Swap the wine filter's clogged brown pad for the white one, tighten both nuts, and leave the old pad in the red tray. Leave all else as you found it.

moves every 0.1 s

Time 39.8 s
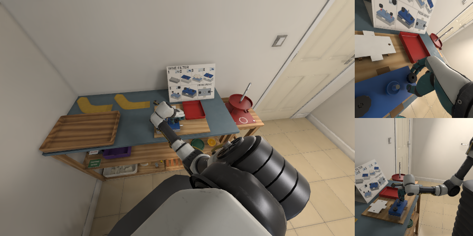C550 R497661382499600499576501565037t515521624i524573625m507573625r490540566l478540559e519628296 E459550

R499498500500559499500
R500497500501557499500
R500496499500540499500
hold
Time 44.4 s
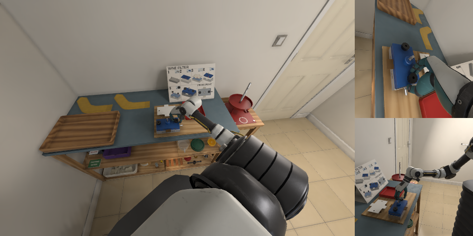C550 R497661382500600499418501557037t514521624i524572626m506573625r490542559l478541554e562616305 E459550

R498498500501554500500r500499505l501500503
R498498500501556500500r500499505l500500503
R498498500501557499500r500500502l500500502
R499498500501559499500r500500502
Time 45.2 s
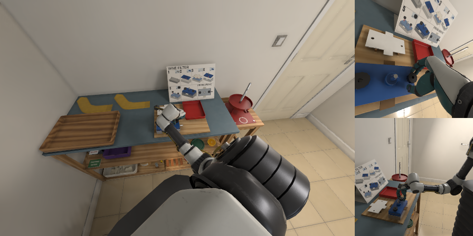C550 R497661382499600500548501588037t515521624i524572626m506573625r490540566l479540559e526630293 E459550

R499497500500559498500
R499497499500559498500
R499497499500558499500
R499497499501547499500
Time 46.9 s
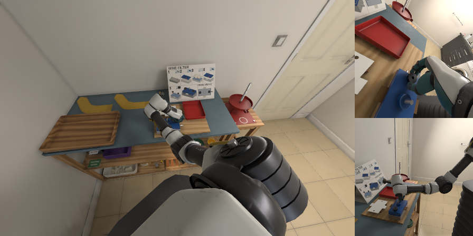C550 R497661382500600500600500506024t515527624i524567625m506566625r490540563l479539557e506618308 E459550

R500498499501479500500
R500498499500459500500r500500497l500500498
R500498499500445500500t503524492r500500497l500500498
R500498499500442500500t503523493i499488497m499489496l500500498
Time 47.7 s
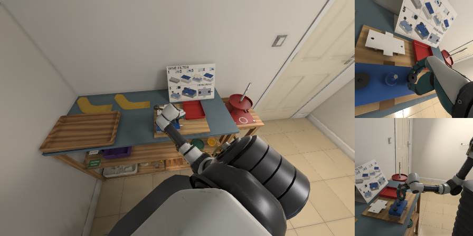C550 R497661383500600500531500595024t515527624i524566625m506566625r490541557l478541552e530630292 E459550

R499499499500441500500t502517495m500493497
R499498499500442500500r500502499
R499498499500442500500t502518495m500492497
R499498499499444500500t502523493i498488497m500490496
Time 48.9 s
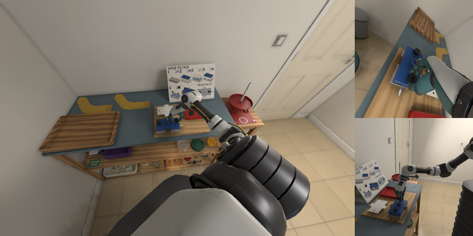C550 R497660382500600501400500501024t515527624i524566625m506566625r490543556l478541551e559611314 E459550

Rt502518494i499491497
Rt502515496i499493498m500494498
Rt501506499i499497499m500497499
R499498498500502500500t500499500i500501500m500501500
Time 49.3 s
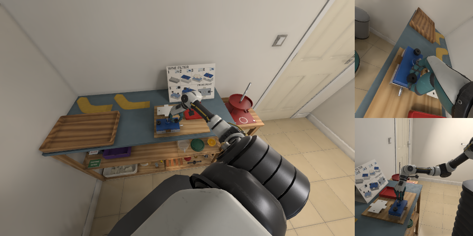C550 R497660382500600501400500501025t514526624i524566625m506566625r490543556l478541551e558611314 E459550

R500498498500516500500t500498500i500503500m500503500
R500499498500534500500t501496500i500505500m500505500
R500499498500546500500t501495500i500506500m500506500r500500503l500499501
R499498498500550500500t501497500m500504500r500499504l501498505
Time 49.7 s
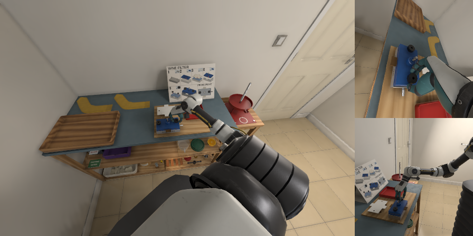C550 R497661382500600500407500536035t515522624i524571625m506571625r490543557l478541551e563614308 E459550

R499498499501551500500r500497505
R499499500501553500500r500498505
R499499500501556500500r500500504l500500502
R499499500500557499500r500501503l500500502
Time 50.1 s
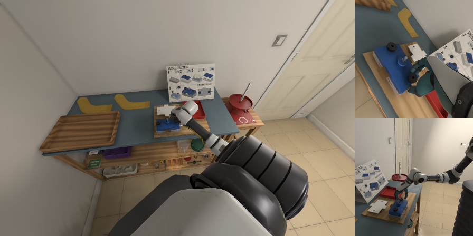C550 R497660382499600500450500587038t515520624i524573625m506573625r490540563l479539556e556623297 E459550

R499498500500559499500r500500502
R499499500500559499500l500500502
R499499500501560499500r500499501
R499499499500559498500
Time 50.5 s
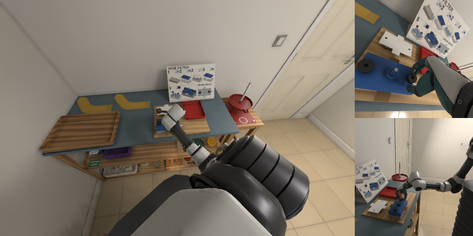C550 R497661383499600500524501597038t515520624i524573625m506573625r490540565l478539559e533630292 E459550

R498498499500558498500
R499498499500558499500
R499498499500559499500
R500498499500560499500
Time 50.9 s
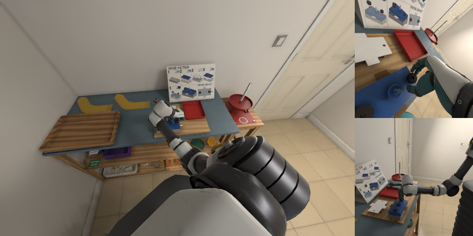C550 R497661382499600501584501554038t515520624i524573625m506573625r490540566l478539559e515626299 E459550

R499497499499554499500
R499497499499535499500
hold
hold
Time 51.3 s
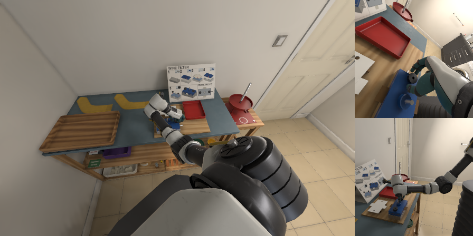C550 R497661382500600500600500506038t515520624i524573625m506573625r490540566l478539559e506618308 E459550

hold
R500498498t500501500i500499500m500499500
Rt500505500i500495500m500496500
Rm500496500
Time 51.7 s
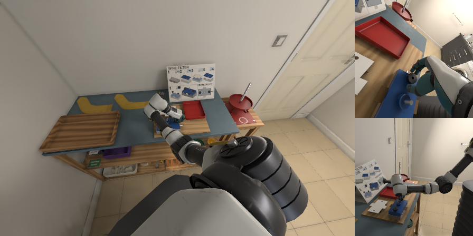C550 R497660382500600500600500506037t515521624i524572625m506572625r490540566l478539559e506618308 E459550

Rt500505500i500495500m500496500
Rt500504500i500496500m500496500
Rt500501500i500499500m501500500
Rt501510497i499495498m500496498r500500499l501500499
Rt502520494i498491497m500492497r500500497l501500497
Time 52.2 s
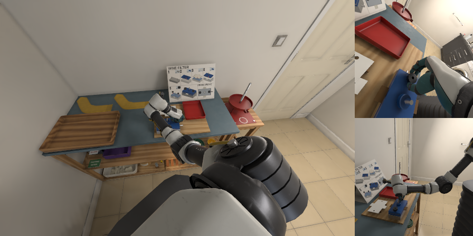C550 R497660382500600500600500506026t516526624i524567625m506568625r490540565l479539558e506618308 E459550

Rt502525492i498488497m499489496
R500498499501487500500t502523492r500500497l500500497
R501498498500466500500t502524492i499487496m500489496r500500497
R501498498500449500500l500501498
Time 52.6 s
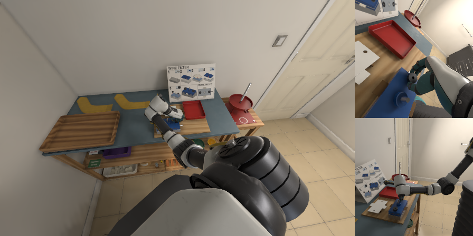C550 R497661382500600500595500533024t516528624i524566625m506567624r491540561l479539555e509621305 E459550

R501498498500443500500r500500497l501501498
R500498499501442500500t501524492i498488497l501501498
R500498499501441500500r499501497l500501498
R500498499501441500500
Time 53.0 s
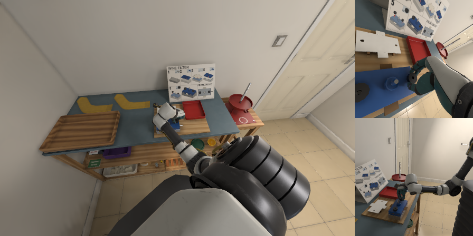C550 R497660382500600500546500589024t515527624i525566625m507567624r490540558l479541552e523629293 E459550

R500498499500441500500
R500498499500441500500t502524492r500501499l500501499
R500498499500441500500
R499498499500442501500
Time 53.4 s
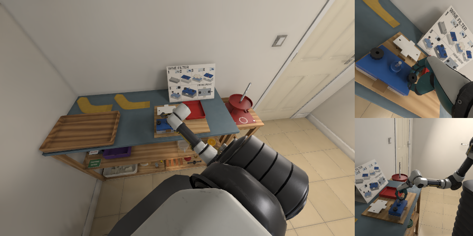C550 R497660382501600500472500596024t515528624i525566625m507567624r490541557l478542551e545628293 E459550

R499498499500443501500t502523492r500502499
R499498499499445501500
R499498498499447501500
R499498499499448501500
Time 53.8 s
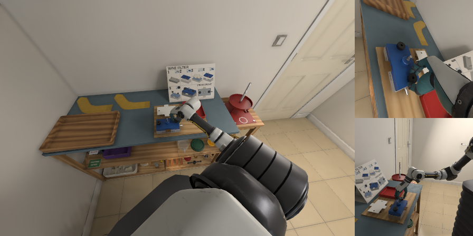C550 R496660382501600501416500554024t515528624i524566625m507567625r490543556l478542551e562618303 E459550

R499498499499449501500
R499498499499451501500
R499498498500466501500
R499498498500483501500
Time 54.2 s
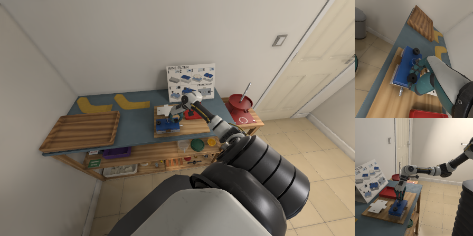C550 R497660382500600500400500503024t514527624i524565625m507567624r490543556l478542551e559611313 E459550

hold
Rt504523493i498490497m499490497
hold
Rt502513496i499494498m500495498
R499498498500501499500t500501500i500499500m501499500
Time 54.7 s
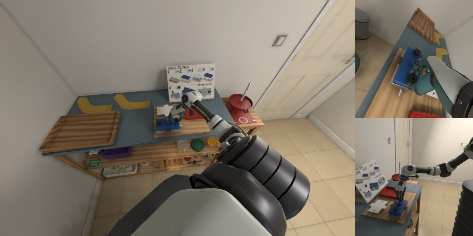C550 R497660382499600500400499502025t514527624i524566625m506567625r490543556l478542551e559611314 E459550

R499498498500510499500t500498500i500502500m501502500
R500498498500527499500t500497500i500504500m500504500
R500499499500542500500t501496500i500507500m500506500r500499502l500499501
R500498499501549500500t501496500i500505500m500506500r500498504l500498503
